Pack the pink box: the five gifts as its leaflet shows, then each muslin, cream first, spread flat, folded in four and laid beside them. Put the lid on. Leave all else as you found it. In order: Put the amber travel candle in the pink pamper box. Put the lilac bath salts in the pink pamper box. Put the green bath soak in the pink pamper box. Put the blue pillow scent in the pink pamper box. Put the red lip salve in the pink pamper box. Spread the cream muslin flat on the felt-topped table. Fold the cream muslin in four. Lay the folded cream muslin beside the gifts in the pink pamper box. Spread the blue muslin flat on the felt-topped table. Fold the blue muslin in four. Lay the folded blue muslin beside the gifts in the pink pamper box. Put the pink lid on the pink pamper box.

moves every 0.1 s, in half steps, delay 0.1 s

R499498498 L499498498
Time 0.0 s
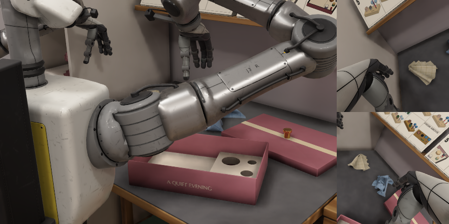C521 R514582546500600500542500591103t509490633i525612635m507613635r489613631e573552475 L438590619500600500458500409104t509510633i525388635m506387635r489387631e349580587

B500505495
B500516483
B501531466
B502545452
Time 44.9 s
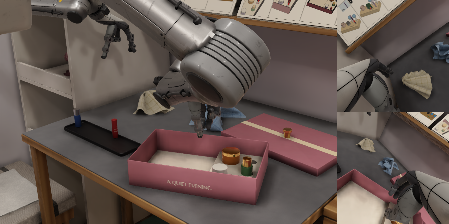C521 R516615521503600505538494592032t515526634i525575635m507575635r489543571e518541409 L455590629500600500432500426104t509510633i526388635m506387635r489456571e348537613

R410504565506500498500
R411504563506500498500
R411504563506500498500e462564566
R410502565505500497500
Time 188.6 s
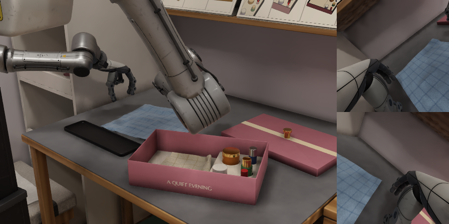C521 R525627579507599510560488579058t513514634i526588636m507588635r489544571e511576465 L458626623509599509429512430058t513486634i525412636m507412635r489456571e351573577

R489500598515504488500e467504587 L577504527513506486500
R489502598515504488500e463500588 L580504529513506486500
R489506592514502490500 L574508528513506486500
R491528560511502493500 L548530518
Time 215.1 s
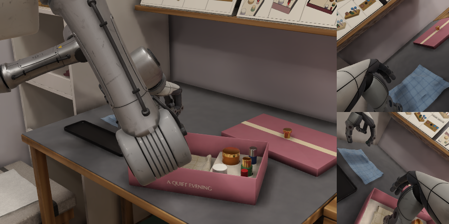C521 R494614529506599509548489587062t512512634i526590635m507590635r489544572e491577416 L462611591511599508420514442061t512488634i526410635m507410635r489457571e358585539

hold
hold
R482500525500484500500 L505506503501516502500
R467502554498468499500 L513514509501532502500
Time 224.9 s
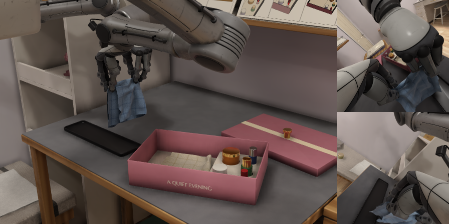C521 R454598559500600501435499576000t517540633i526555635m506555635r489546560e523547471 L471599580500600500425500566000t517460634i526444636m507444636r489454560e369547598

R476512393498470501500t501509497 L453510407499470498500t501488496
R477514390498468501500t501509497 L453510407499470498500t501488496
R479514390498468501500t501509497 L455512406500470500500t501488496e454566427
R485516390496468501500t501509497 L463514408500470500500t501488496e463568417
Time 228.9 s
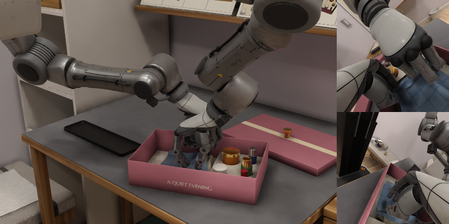C521 R510630498499600501411499546016t516534634i526567635m507567635r489544571e545517428 L519629523505599512406501533016t516466634i525433636m507433635r489456571e408573546

R495544505 L495546497
R498516501 L496516499
R497468497 L496466501498500501500
R494424493 L497424505
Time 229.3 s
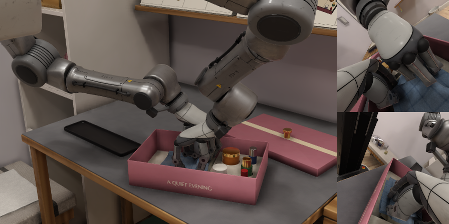C521 R510636499499600500411499546016t516534634i526567635m507567635r489544571e543523431 L518636523505599511406501533016t516466634i525433636m507433635r489456571e408574544

R494400491e518428475 L500402508498500501500
R499408496500506500500t500497500i500503500m500503500 L491406519498498499500t500502500i500497500m500497500
R514444513502520501500t499494500i500507500m500506500 L467434540494490493500t499506500i500494500m500494500
R526476526503532503500t499491500i500510500m500509500 L447464557491484490500t499509500i500491500m500491500
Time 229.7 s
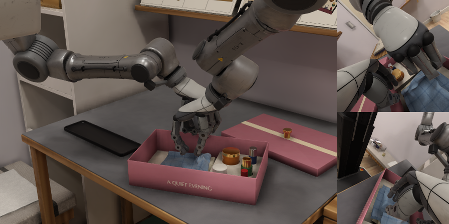C521 R510618498500600501413499549019t516533634i526568635m507568635r489544571e547510426 L517618525506599510405502532019t516467634i525432636m507432635r489456571e407573550

R531490533505536503500t498489500i500511500m500511500 L437478566491482490500t498511500i500489500m500489500
R533490533504536501500t498489499i500511500m500511500 L435478569493482489500t498511500i500489500m500489500e420512536
R533492531504538501500t498489499i500511500m500511500 L437478566493480489500t498511500i500489500m500489500e421506537
R533492531504538501500t499491500i500509500m500509500 L436478564491480488500t498509500i500491500m500491500
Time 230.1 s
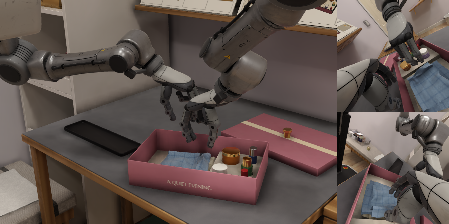C521 R517616505498600504428496569045t514520634i526582635m507581635r489544571e546508423 L505613539513599505403512519044t514479634i525419636m507419635r489456571e391577556

R533492531506538500500 L436478564491480488500
R531490531506538498500 L436478564493482487500
R529490532506538500500 L435478567493482489500
R529490532506538500500 L444482556494484491500
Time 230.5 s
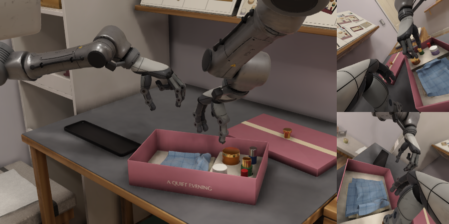C521 R525614512499600507450494586059t512513634i526589635m507588635r489544571e546510421 L493608551521598501402521505058t513486634i525412636m507412635r489456571e373578559

R531492531506538500500 L469490531497490495500
R535492530506538500500
R535492530506538500500
R533492531506538498500 L498500501
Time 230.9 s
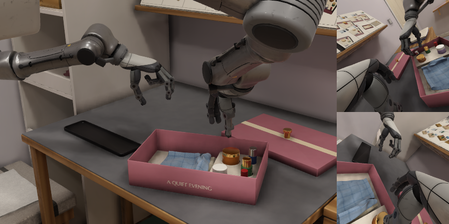C521 R532612519499599510474490596059t512513634i526589635m507589635r489544571e540522413 L487606557525597500403525498059t512486634i525412636m507412635r489456571e364578560

R533492531506540498500
R533492531506540498500
R533492531504538499500
R531492531504538499500
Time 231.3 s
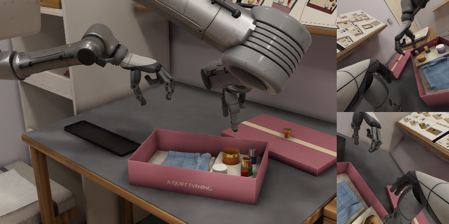C521 R539611525502599513502487599059t512513634i526589635m507589635r489544571e533536410 L487606557524597500403524498059t512486634i525412636m507412635r489456571e364578560

R531490533506540498500
R533492531506540498500
R533492531504538499500
R526492526504532499500
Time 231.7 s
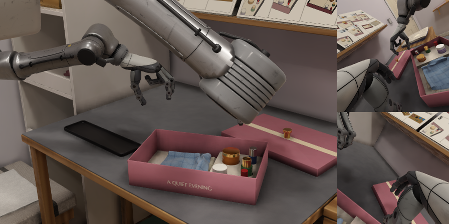C521 R547609532505599515529484594059t512513634i526589635m507589635r489544571e525549414 L487607557524597501403524498059t512486634i525412636m507412635r489456571e364578560

R512494515502520499500
hold
R498498501
hold
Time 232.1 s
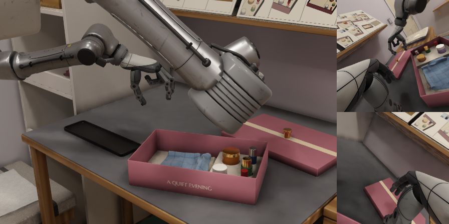C521 R549609535506599516540483590059t512513634i526589635m507589635r489544571e521555418 L487607557524597501403524498059t512486634i525412636m507412635r489456571e364578560

hold
hold
R497500503 L497500503
L495500503
hold
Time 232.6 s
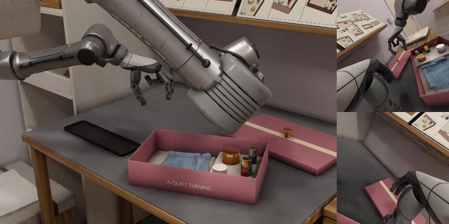C521 R549609536506599516540483590059t512513634i526589635m507589635r489544571e521555418 L487607558524597501403524498059t512486634i525412636m507412635r489456571e364578560

hold
L500498494
L516504459499508498500
L532510419499516496500
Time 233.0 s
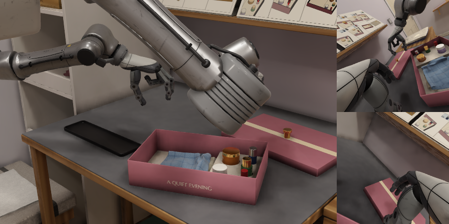C521 R549609536507599516540483590059t512513634i526589635m507589635r489544571e521555418 L487607557524597500403524499059t512486634i525412636m507412635r489456571e364578560

L543512398499520496500
L543512396499522496500
L543512398499522496500
L542512400499520496500
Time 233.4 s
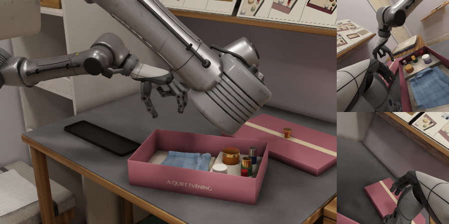C521 R550609536507599516540483590059t512513634i526589635m507589635r489544571e521555418 L497610536526596496404527513059t512486634i525412636m507412635r489456571e373580554

L541520404499520496500
L537534412499518496500
L527554437499512496500
L518570460
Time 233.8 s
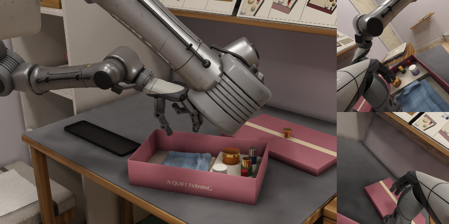C521 R550609536507599516540483590059t512513634i526589635m507589635r489544571e521556418 L506616516528596492408529526059t512486634i525412636m507412635r489456571e383581547

L509574479
L505570486
L500558494
L498542499
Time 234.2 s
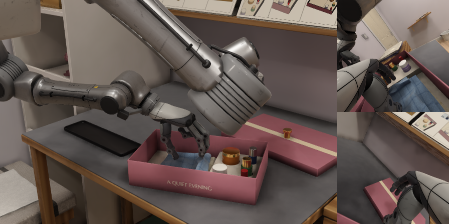C521 R549609536507599516540483590059t512513634i526589635m507589635r489544571e521556418 L509631512528596492408529527059t512486634i525412636m507412635r489456571e386583540

L495522503
L491508504
L479500508
L468498511
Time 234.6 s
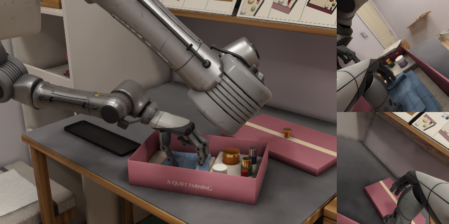C521 R550609536506599516540483590059t512513634i526589635m507589635r489544571e521556418 L508635512528596492408530526059t512486634i525412636m507412635r489456571e386583538

L468498511
L477490506
L488452503
L495410503
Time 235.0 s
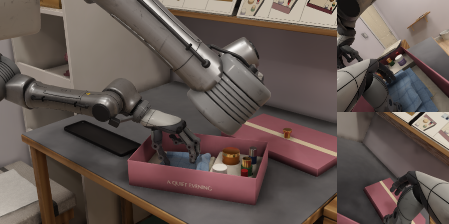C521 R549609536507599516540483590059t512513634i526589635m507589635r489544571e521556418 L502634514528596492408530526059t512486634i525412636m507412635r489456571e381584540

L492388510
L485394521501498502500
L467426548501492502500
L452458577499486502500
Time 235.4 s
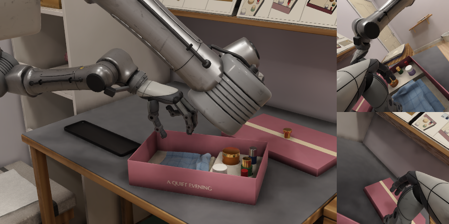C521 R550609536506599516540483590059t512513634i526589635m507589635r489544571e521555418 L501613517528596493408529525059t512486634i525412636m507412635r489456571e379582546

L442480594499484502500
R496496501 L439488597501484504500
L439490597501484504500
L439490597501484504500
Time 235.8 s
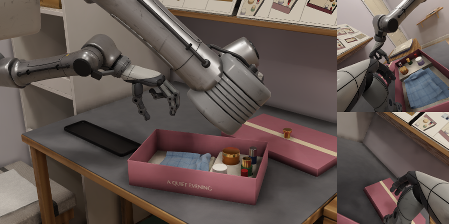C521 R549609536506599516540483590059t512513634i526589635m507589635r489544571e521555418 L489609536527596496405527515059t512486634i525412636m507412635r489456571e368581554

L441492596501484504500
L441492596501484504500
L441492596501484502500
L443490590501486502500
